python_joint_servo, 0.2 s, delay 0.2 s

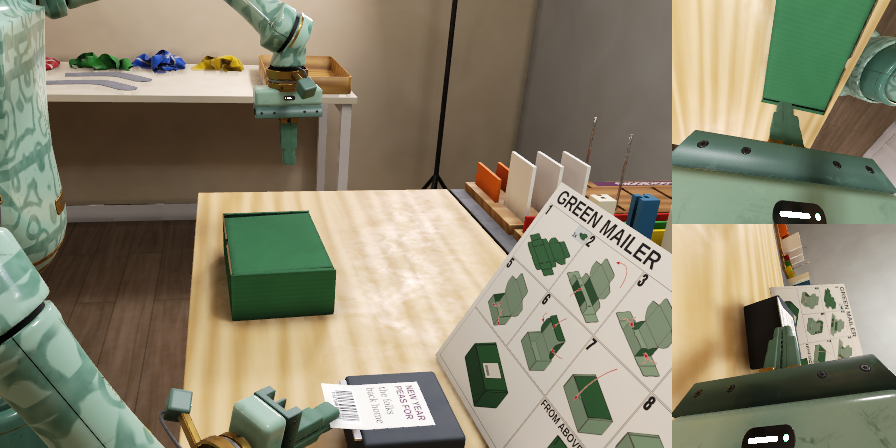R joints 62 68 -118 63 -107 -76 145, 480 -463 82, 78 61 -14, 17 0 99, 0. L joints 111 17 -118 86 129 -79 -6, 515 76 202, 3 -3 -100, -100 0 -3, 0. Torso joints 359. Base. Camera 357 -1014 542, 20 90 -39, 98 -20 4
right.servo_j([1.084, 1.186, -2.063, 1.092, -1.860, -1.320, 2.529])
right.gripper.move(0.000)
left.servo_j([1.943, 0.297, -2.058, 1.500, 2.248, -1.370, -0.099])
left.gripper.move(0.000)
torso.move(0.359)
base.move(0.000, 0.000, 0.000)

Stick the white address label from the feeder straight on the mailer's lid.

right.servo_j([1.115, 1.222, -2.067, 1.146, -1.881, -1.282, 2.514])
left.servo_j([1.943, 0.297, -2.058, 1.501, 2.248, -1.370, -0.098])
